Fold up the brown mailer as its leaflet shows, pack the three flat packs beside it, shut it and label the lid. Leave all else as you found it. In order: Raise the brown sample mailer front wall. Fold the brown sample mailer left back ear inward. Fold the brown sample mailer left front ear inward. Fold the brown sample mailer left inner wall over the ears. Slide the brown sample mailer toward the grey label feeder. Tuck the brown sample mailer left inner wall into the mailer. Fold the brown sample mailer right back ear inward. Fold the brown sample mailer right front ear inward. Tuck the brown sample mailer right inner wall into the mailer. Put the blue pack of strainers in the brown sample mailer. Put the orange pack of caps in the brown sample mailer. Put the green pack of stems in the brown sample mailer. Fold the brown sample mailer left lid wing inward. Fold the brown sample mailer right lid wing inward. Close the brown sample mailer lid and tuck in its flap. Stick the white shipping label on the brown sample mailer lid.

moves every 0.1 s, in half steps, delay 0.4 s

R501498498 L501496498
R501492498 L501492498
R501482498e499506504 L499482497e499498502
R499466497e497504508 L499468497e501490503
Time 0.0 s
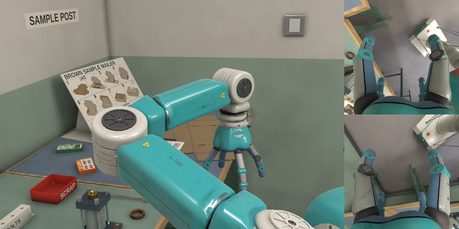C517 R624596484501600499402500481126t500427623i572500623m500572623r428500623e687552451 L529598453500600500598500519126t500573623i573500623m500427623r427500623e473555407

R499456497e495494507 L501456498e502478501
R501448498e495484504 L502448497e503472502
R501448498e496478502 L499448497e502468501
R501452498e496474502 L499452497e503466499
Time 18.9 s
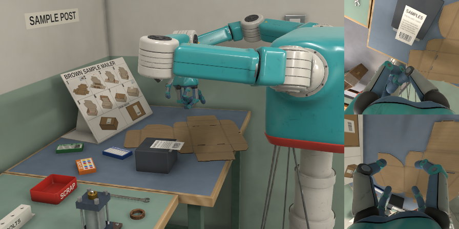C517 R501605658477595479572502431079t500451623i544500623m500544623r456500623e584535664 L508586548499599488422507563000t500475579i487500593m500501608r403500607e489533485

R501514498 L535544502495426507500
R500514500 L533552501494430505500
R502514501 L528580502495442504500
R503514499 L521600502498458503500
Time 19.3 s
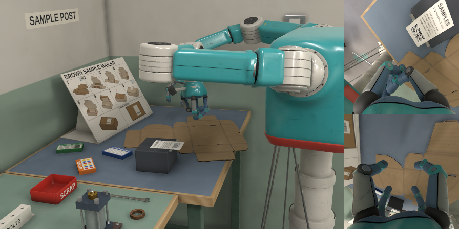C517 R501610657477595479572502431075t500455623i543500623m500543623r457500623e583538664 L516597549504599484400505506000t500475579i487500593m500501608r403500607e489537489

R501508498 L512566501501476503500
L504520501
hold
hold
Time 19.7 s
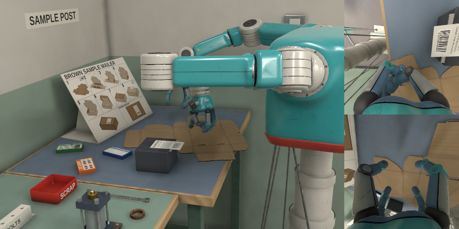C517 R501614658477595479572502431076t500455623i544500623m500544623r456500623e582540664 L523610549509598483410500457000t500475579i487500593m500501608r403500607e489545493

L501498498
R501498498e495490497
Re491480492 Le500498500
Re491474489
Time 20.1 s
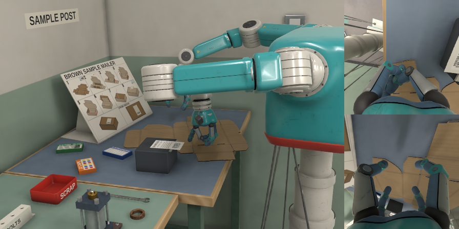C517 R501615657477595479572502431076t500455623i544500623m500544623r456500623e582541664 L524619549509598484415499447000t500475579i487500593m500501608r403500607e490550494

R501496498e491476489
Re486480488
hold
hold
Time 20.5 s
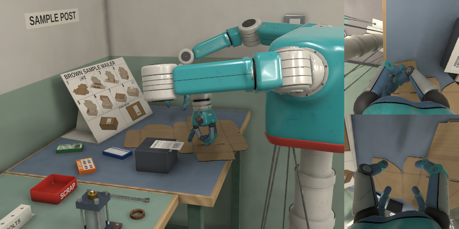C517 R501615657477595479572502431076t500455623i544500623m500544623r456500623e581539663 L524619549509598484415500448000t500475579i487500593m500501608r403500607e490550494

hold
R506542492500502500500 L508538491501502498500
R509582484500504500500 L514576483499504497500
R508578488 L511572488498504499500
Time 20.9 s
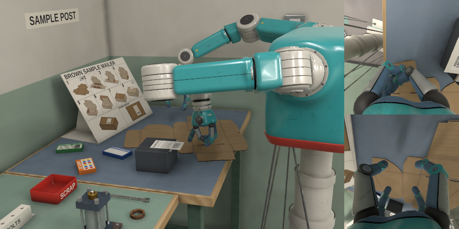C517 R501615657477595479572502431076t500455623i544500623m500544623r456500623e579534661 L524619549509598484415500448000t500475579i487500593m500501608r403500607e490550494

R503544495 L505544496
R504518498e490510493 L503518499
Re493504495 L502512497r499500499
Ri503500502
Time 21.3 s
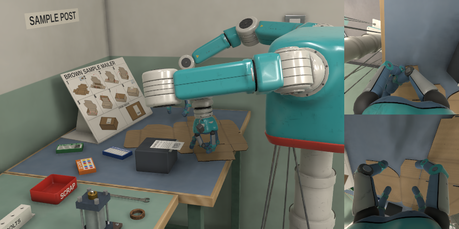C517 R502624656477595479571502430076t500455623i544500623m500544623r456500623e578539660 L525628548510598484414501449000t500475579i487500593m500501608r403500607e490555493

Ri503500502 Lr501500501
Ri504500502
R506504495i505500502 L507504505r502500502
R516500491i506500502 L512502508r504500503
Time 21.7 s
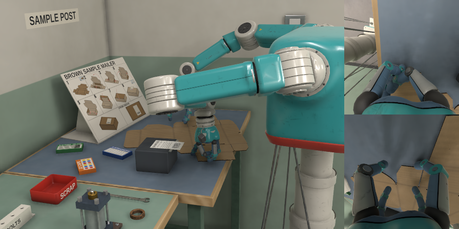C517 R502629656477595480571503430076t500455623i542500622m500544623r456500623e577542659 L526633547508599486414500449000t500475579i487500593m500501608r401500606e491559493

R527500492499498497500i506500502 L513500509r506500505
R538500494502496497500i507500502 L515500506
R547502496503492495500 L516502501r506500505
R556504497503490495500i507500501 L517504500
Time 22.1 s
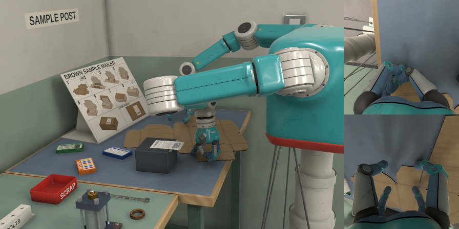C517 R502629655477595480571503430076t500455623i542500622m500544623r456500623e577542660 L526633548508599487414500449000t500475579i487500593m500501608r400500605e491559493

R562506494506490495500 L519504501
R568506493506490492500i507500500 L521504502r506500505
R571508493506488492500i508500500 L521504502
R569508494506488492500 L521504502
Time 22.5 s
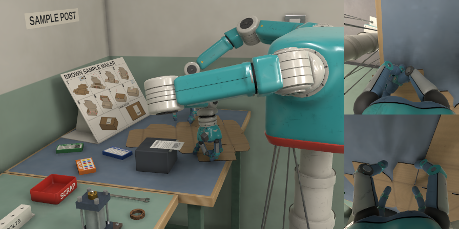C517 R509629654480596482574503432076t500455623i543500624m500544623r456500623e581537662 L528633549508599486414500449000t500475579i487500593m500501608r402500606e491559495

R568508493505488493500 L519504504
R563506492503490492500 L519504504
R555506494503492492500e524492514 L518504502
R542502495505496493500e521494512 L515504503r507500505
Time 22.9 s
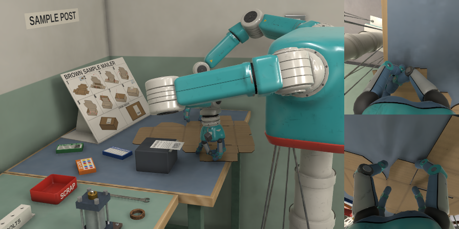C517 R522630654485598485579503439076t500455623i544500624m500544623r456500623e586530665 L531633550508599486414500448000t500475579i487500593m500501608r402500606e492560497

R530476484511504488500e502474494 L511504502
R521448469517512485500i504500500e496458485 L508504503
R530444435511526495500i498500500e512458493 L510504510r505500504
R547458406497536508500i495500499e525470505 L515504520r502500502
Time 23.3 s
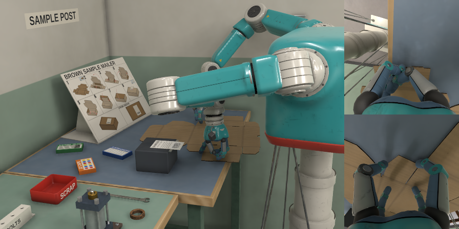C517 R534630653491599489584501445076t500455623i546500623m500544623r456500623e590525667 L534633551508599486414500448000t500475579i487500593m500501608r402500606e493561499

R556466393488540514500 L516504530r500500501
R553470398488538514500e512472496 L513506531r498500499
R534482433493526507500i498500500e506490499 L509504526
R511492476 L506498519
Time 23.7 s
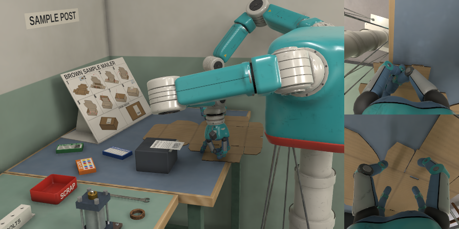C517 R540623645497600498578501438076t500455623i550500624m500544623r456500623e591518666 L535632553508599487414500448000t500475579i487500593m500501608r404500608e493561501

L500476507r502500502
L492454502497506498500
L479452512498524499500
L471466531498542499500
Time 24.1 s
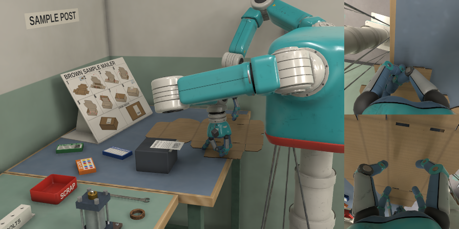C517 R550617625487599494560503420076t500455623i546500623m500544623r456500623e594513666 L537633559509599486414500449000t500475579i487500593m500501608r398500603e496562507

L467482545498554499500r498500498
L466492547500558500500
L464496546501558498500
L465496544501558498500r499500499
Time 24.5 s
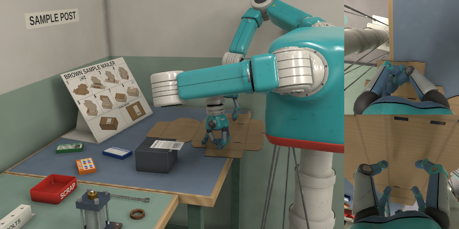C517 R550617625487599494559503420076t500455623i545500623m500544623r456500623e594513666 L535626561508598484410500456000t500475579i487500593m500501608r402500607e495557509

L466496547502560501500
L466498547502558501500
L465498544500558500500
L465496544501560498500
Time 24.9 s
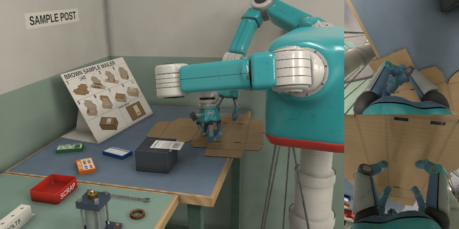C517 R550617625487599494559502420076t500455623i545500623m500544623r456500623e594513666 L528624570503598481400501490000t500475579i487500593m500501608r401500606e498554516

L467496545503558499500
L467496545502558501500
L465496544502558501500
L469498542501554498500
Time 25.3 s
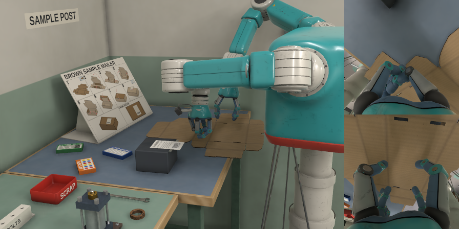C517 R550617625487599494559502420076t500455623i545500623m500544623r456500623e594513666 L519624581494598482408502539000t500475579i487500593m500501608r400500605e502553524

L480498525500534500500
hold
L502496501502502501500
hold
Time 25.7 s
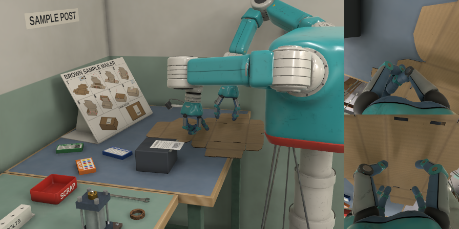C517 R550617625487599494559502420076t500455623i545500623m500544623r456500623e594513666 L511624592488598487433501574000t500475579i487500593m500501608r400500605e506552529

L501496498
R501498498 L499498497 B500501499
R499498497 L499498497 B500501497
R498498496 L501498496 B499501495
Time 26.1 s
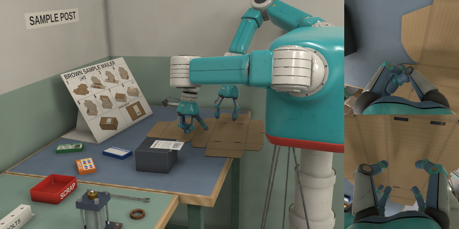C517 R550617625487599494559502420076t500455623i545500623m500544623r456500623e594513666 L508624595486598489445502583000t500475579i487500593m500501608r400500605e508552531

R497496498500498500500 L499498494 B499501491
R498496496 L499496494500498500500 B499500489
R495496497500498500500 L497496493 B499500487
R491498496500496500500 L494498491500496500500 B499500487
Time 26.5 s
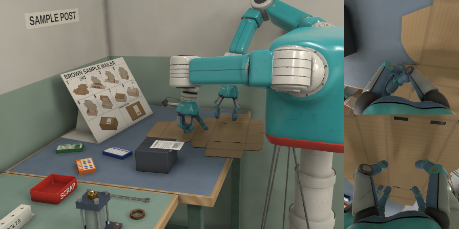C517 R550617625487599494559502420076t500455623i545500623m500544623r456500623e594513666 L508624595486598489445501583000t500475579i487500593m500501608r400500605e507552531

R487498494 L491498489500496500500 B499499485
R486498493500496500500 L489496485500494500500 B499498484
R484496491500494500500 L490496483500494500500 B499498483
R482496490502492501500 L488498482500494500500 B498497482
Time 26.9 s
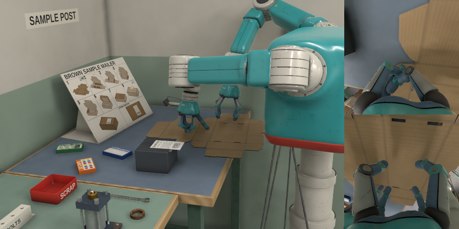C517 R551617626487599494558502419076t500455623i545500623m500544623r456500623e597514665 L509624596486598490446501584000t500475579i487500593m500501608r400500605e507552532

R480498491501492503500 L486498481500494500500 B498496480
R478496490499494502500 L486496478500494500500 B498495479
R476496489500494500500 L483498479500492500500 B498495478
R476498489500492500500 L484498477500492500500 B498494476
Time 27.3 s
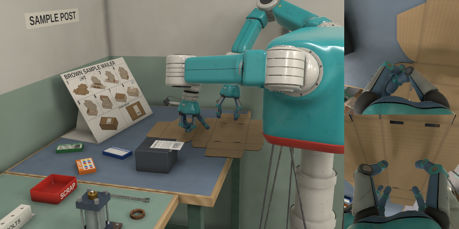C517 R552617626487599494557502418076t500455623i545500623m500544623r456500623e600514663 L509624597486599490447501585000t500475579i487500593m500501608r400500605e504551534

R476498489500492500500 L484496477500492500500 B498493475
R475498487500492500500 L483496476500492500500 B498492475
R472498488500492500500 L482498473500492500500 B498491474
R473496486500492500500 L482498473500492500500 B498490473
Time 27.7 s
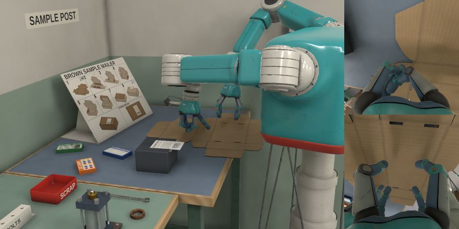C517 R552617626487599494557503418076t500455623i545500623m500544623r456500623e604515661 L510624598486599490448501585000t500475579i487500593m500501608r400500605e501551535

R475496487500490500500 L483498476500490500500 B499489471
R475496487502490501500 L483496476499490502500 B500488470
R474498489502492501500 L481496475499492502500 B500487471
R471498485500492500500 L480498472500492500500 B500486472
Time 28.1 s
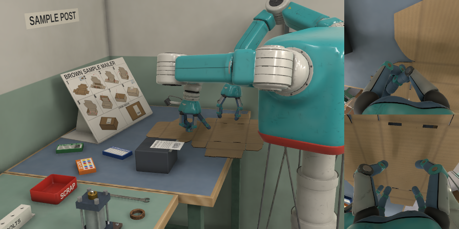C517 R553617626487599494557502418076t500455623i545500623m500544623r456500623e608517658 L510624598486599490448501586000t500475579i487500593m500501608r400500605e497550536

R472496484500490500500 L482498470500490500500 B501485472
R473496486500490500500 L482496473500490500500 B501484473
R472498488500492500500 L479498474500492500500 B501483476
R471498485500492500500 L479498471500490500500 B501482476
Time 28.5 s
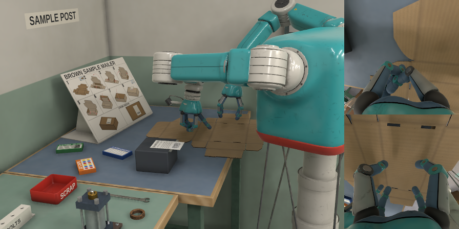C517 R554617627487599494556503417076t500455623i545500623m500544623r456500623e613519654 L511624598486598490448501586000t500475579i487500593m500501608r400500605e494550538

R474496485499492502500 L483496471500490500500 B501481479
R476498486499492502500 L485496473500492500500 B501480481
R476498486500492500500 L485498475500492500500 B501479481
R479496488502492501500 L486498478500492500500 B501479483
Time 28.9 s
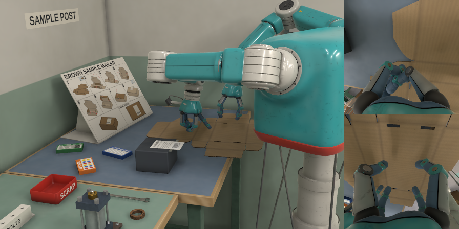C517 R554617627487599494556502417076t500455623i545500623m500544623r456500623e616521651 L511624599486598490449501586000t500475579i487500593m500501608r400500605e490549540

R482496490502492501500 L488498479500494500500 B500478485
R484496491500494500500 L489496480500494500500 B501477486
R486498488500496500500 L492496483 B501477485
R487498494500496500500 L493498488500496500500 B501476492
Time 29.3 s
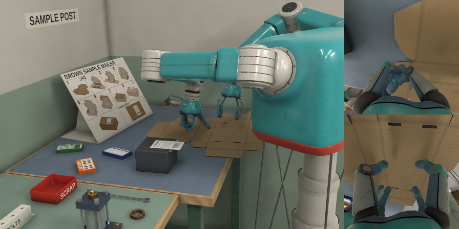C517 R553617626487599493556502417076t500455623i545500623m500544623r456500623e618524648 L510624598486598490448501585000t500475579i487500593m500501608r400500605e486549541

R486498493500494500500 L490498483500494500500 B501476494
R488496492 L493496485 B501475494
R495496494500498500500 L498496489500498500500
R496496495500498500500 L498498492500498500500
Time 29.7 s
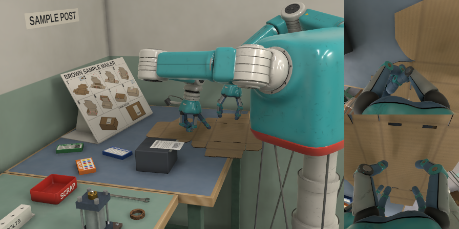C517 R553617626487599494557502418076t500455623i545500623m500544623r456500623e620525645 L510624598486599490448501585000t500475579i487500593m500501608r400500605e484548543

R496498499 L497498498 B500475501
R494498505 L494498505 B497475505
R493496510 L495496511 B495475505
R499496516502502501500 L496496519502502501500 B492476499
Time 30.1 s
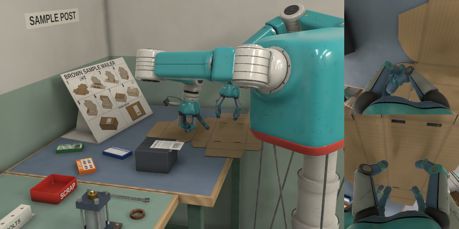C517 R551617626487599493558502419076t500455623i545500623m500544623r456500623e619526644 L509624596486599490446501584000t500475579i487500593m500501608r400500605e482548542

R507498529502506501500 L500496536500506500500 B490477497
R509498533500508500500 L499496543500508500500 B489478493
R508496537500508500500 L500496549500508500500 B488479492
R504496537500508500500 L498498549500508500500 B487480494
